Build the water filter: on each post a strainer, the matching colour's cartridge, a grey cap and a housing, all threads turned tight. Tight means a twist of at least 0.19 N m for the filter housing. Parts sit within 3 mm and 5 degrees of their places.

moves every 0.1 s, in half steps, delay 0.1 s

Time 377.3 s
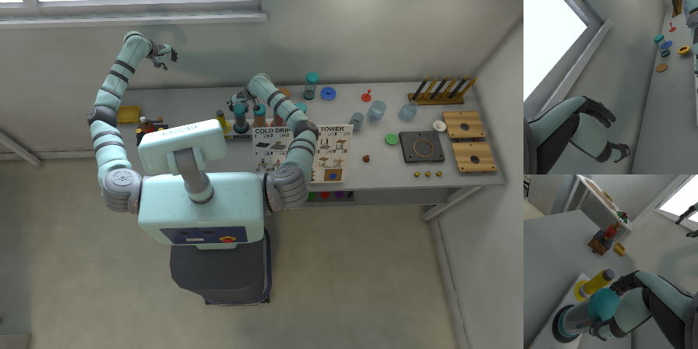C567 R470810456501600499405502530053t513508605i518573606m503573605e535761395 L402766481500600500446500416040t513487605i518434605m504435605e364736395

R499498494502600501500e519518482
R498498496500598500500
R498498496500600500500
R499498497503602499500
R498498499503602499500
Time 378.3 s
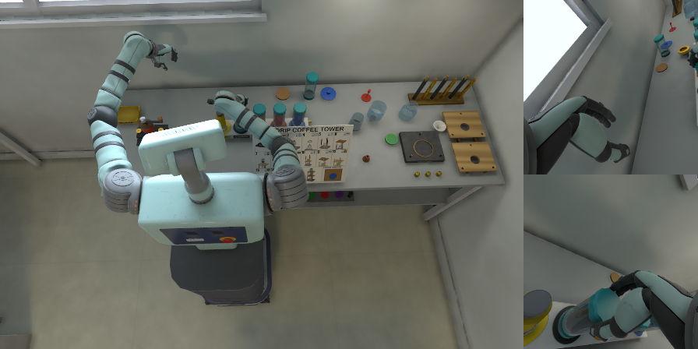C567 R470810456499600500553501585053t512507605i518573606m503573605e515775388 L403766481500600500446500416040t513487605i518434605m504435605e364736395

R499498497499556497500t501500500i500501500m500501500
R499498494499528497500t501499500i500502500m500502500
Rt501498500i500502500m500502500
Rt501497500i500502500m500502500
R502496497t500496500i500504500m500503500
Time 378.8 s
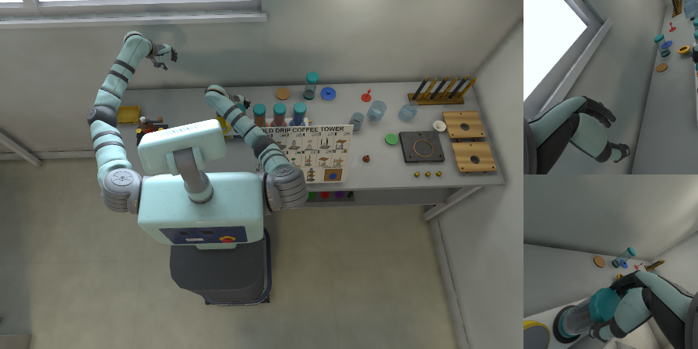C567 R469810457500600500584500555057t512506605i518576606m503576605e499774387 L402766482500600500446500416040t513487605i518434605m504435605e364736395

R502496497500490500500i500504500m500503500
R502496497499466502500t500497500i500502500m500502500e545506508
R504498498498440503500i500499500
R504498498496418502500t501498500m501500500
R505496496496404502500
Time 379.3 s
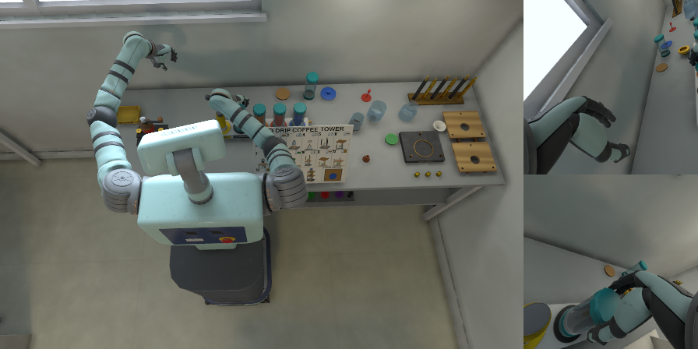C567 R469810456499600499561501579065t512501605i518579606m503579605e508775388 L402766481500600500446500416040t513487605i518434605m504435605e364736396

R505496496498400503500e605474511
R503496495499398502500
R502496497499398502500
R504498498499398502500
R503496499499398502500
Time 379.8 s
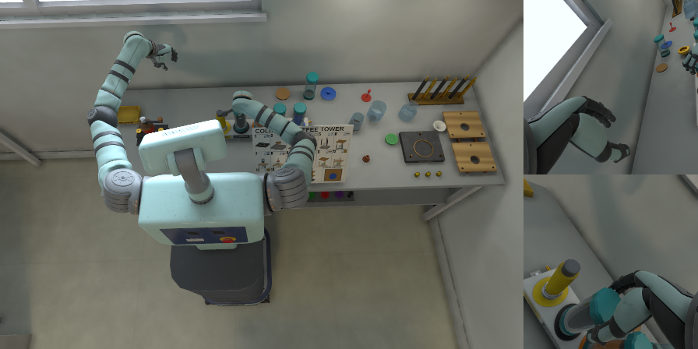C567 R470810456501600497480503598066t512500605i518578606m504579605e534769389 L403766481500600500446500416040t513487605i518434605m504435605e364736395

R503494499499400502500
R504494501499400502500
R502494501501400503500
R502494501499400504500
R500494500499406504500t500503500i499498500m500496500
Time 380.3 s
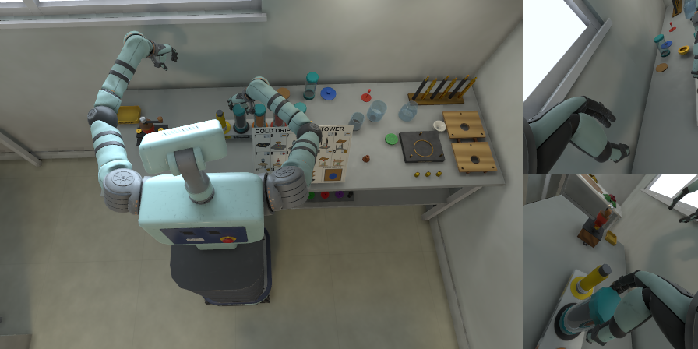C567 R471811456504600499405504530066t512500605i518578606m504579605e538761394 L403766481500600500446500416040t513487605i518434605m504435605e364736395

R498494499501420506500t500508500i499492500m500495500
R499496497501444506500t500509500i500491500m500495500
R501496496501472503500t500503500i500501500m500495500
Rt500497500i500504500m500495500
Rt500503500i500499500m500499500
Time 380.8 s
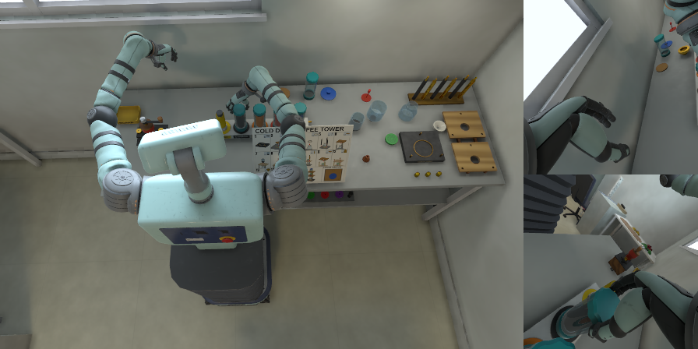C567 R470810456499600500403499476056t513505605i518575606m504573605e523757399 L402766482500600500446500416040t513487605i518434605m504435605e364736395

Rt500510500i500493500m500498500
R502496497500510500500t501516499i500489499m500496499
R501498498500534500500m500495499
R502498497500560500500t501515499i499491500m500494499
R502496497500582500500i499491500m500494499
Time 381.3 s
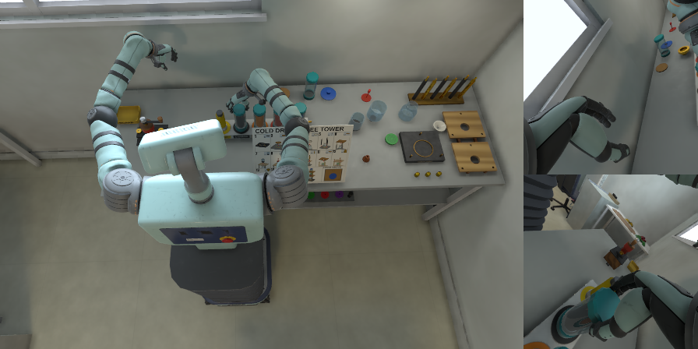C567 R470810456500600500401500488053t512507605i518573605m503573605e527758398 L402766482500600500446500416040t513487605i518434605m504435605e364736395

R501498496500596500500
R501498496500600500500e545514475
R501498496500600500500
R498498496502600501500
R498498496502602501500
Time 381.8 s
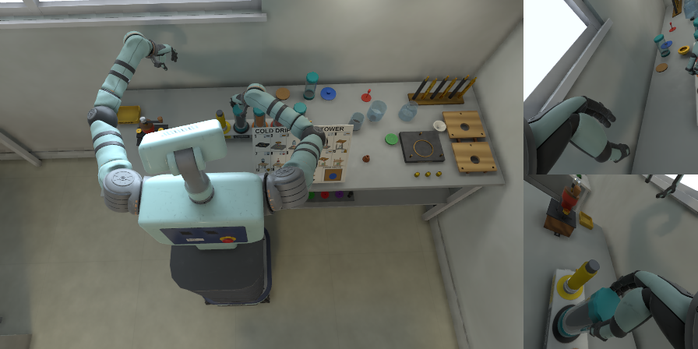C567 R470810456501600499435501576053t512508605i518573605m503573605e541763391 L402766482500600500446500416040t513487605i518434605m504435605e364736395

R499498497500602500500
R499498497501602498500
R498498499501602498500t503514499
R498498499501602498500
R498496499501602498500
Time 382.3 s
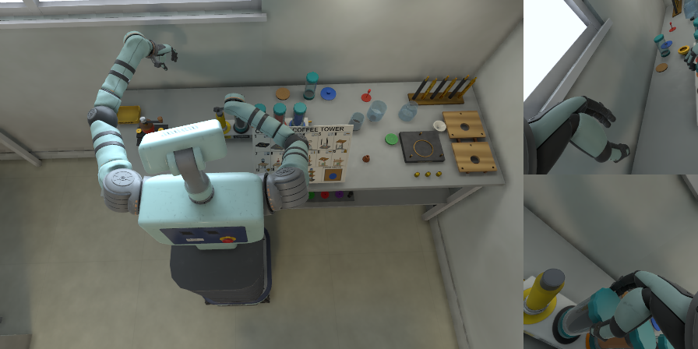C567 R470811456499600500526501597053t512507605i518573606m503573605e527772389 L403766481500600500446500416040t513487605i518434605m504435605e364736396

R498496499499594497500t501509500i500494500m500496500
R499498497499578497500t500502500i500499500m500499500
R499498497499556497500t500499500i500501500m500501500
R498496496499528497500i500502500m500502500
Rt501498500i500502500m500502500
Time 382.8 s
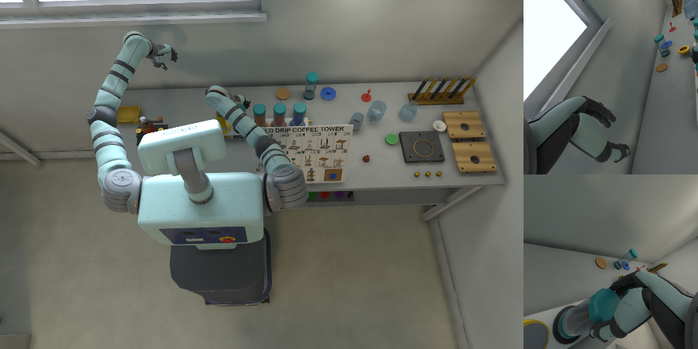C567 R469811457499600500583500556056t511506605i518574606m503575605e501774387 L402766482500600500446500416040t513487605i518434605m504435605e364736396

Rt500497500i500502500m500502500
R503498495t500496500i500503500m500503500
hold
hold
Rt501498500
R504498498
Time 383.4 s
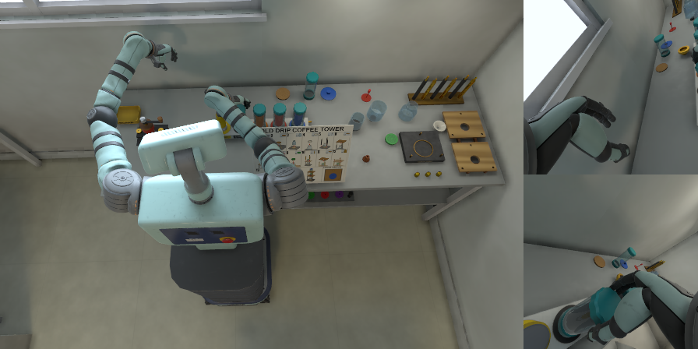C567 R469811456500600500583500555064t512502605i518578606m503579605e499774387 L402766481500600500446500416040t513487605i518434605m504435605e364736395

hold
hold
R502496497499474502500e534504506
R502496497498446503500
R505496496498424503500
R505496496498406503500e608490511
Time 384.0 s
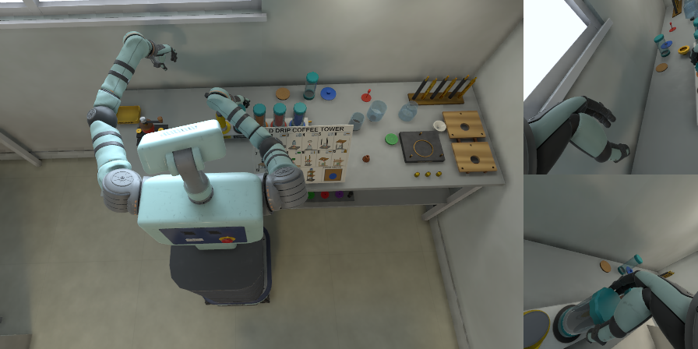C567 R469811456499600499571501571065t512501605i518578606m503579605e507775387 L402766481500600500446500416040t513487605i518434605m504435605e364736396

R503498495496400502500
R503498495497398501500
R502496497499398502500
R501494498499398502500
R501496498499398502500
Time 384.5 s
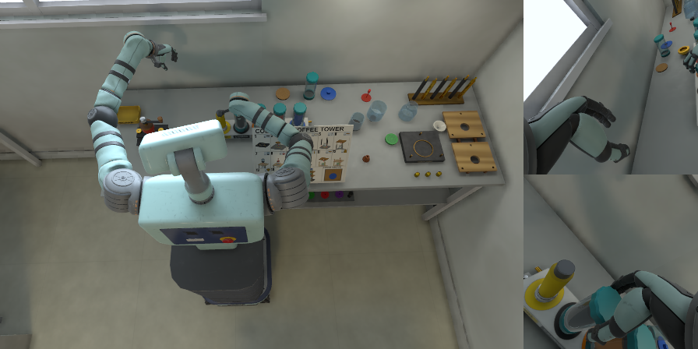C567 R470811456501600497485503599065t513501605i518578606m503579605e533770389 L403766481500600500446500416040t513487605i518434605m504435605e364736396

R504496501499400502500
R504494501499400504500
R502494501499398504500
R502494501501398503500
R500494500499402504500t500501500i500498500m500497500
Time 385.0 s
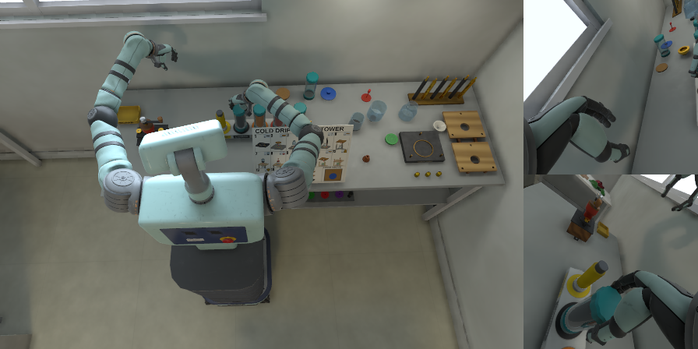C567 R471811456504600498415504552065t513501605i518578606m503579605e538762393 L403766481500600500446500416040t513487605i518434605m504435605e364736396

R500494500501416506500t500506500i500492500m500495500
R499494497501436506500t500509500i500496500
R501496496501464503500t500503500i500501500m500495500
Rt500502500m500495500
R502496497t500498500i500499500m501500500
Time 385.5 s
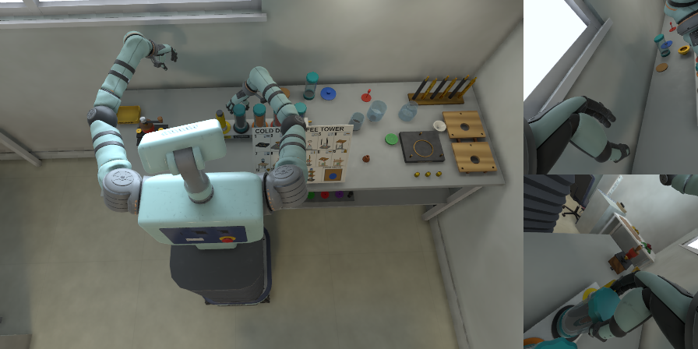C567 R470811456499600500403499477056t513506605i518576605m503574605e523757399 L402766482500600500446500416040t513487605i518434605m504435605e364736395

R502496497t500505500i500495500m501499500
R502496497500504500500t500511499i500491500m501496499
R502498497500526500500t501515499i500490500m500494500
R502498497500552500500t501513499
R502496497500576500500t501514499i499489500m500493500
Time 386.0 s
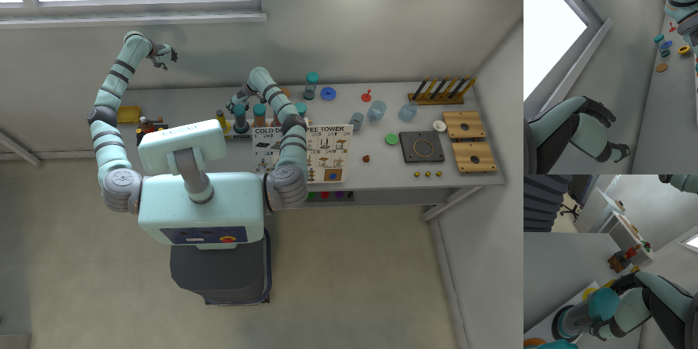C567 R470811456500600500401500485053t513508605i518574605m503574605e526758398 L402766482500600500446500416040t513487605i518434605m504435605e364736395

R502498497500594500500m500493499
R501498496500600500500
R501498496500600500500
R501498496500600500500e507524483
R499498494502602501500
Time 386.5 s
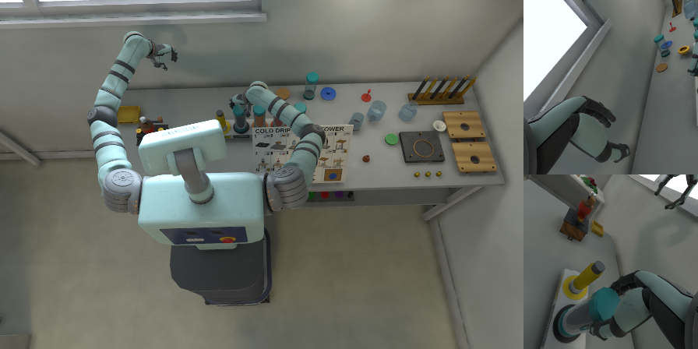C567 R470811456501600499424501565053t512508605i518574606m503573605e541762392 L402766481500600500446500416040t513487605i518434605m504435605e364736395

R499498497502602501500
R499498497501602498500
R499498497501602498500
R498498499501602498500
R498496499501602498500
